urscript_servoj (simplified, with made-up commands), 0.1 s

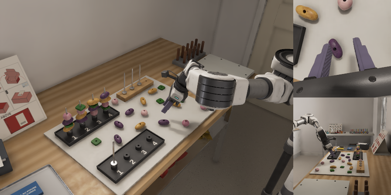R joints -65 106 104 137 -64 -69 84, 655 29 910, 41 13 -90, 29 -96 -1, 38. Torso joints 670. Base. Camera 304 924 1643, 36 -73 -58, -88 -47 5
servoj([-1.1427, 1.8567, 1.8199, 2.3981, -1.1174, -1.2113, 1.4601])
rq_move(167)
set_torso([0.670])
set_base([0.000, 0.000, 0.0000])

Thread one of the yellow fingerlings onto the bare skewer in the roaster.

servoj([-1.0369, 1.8334, 1.8131, 2.4033, -1.1111, -1.2038, 1.5033])
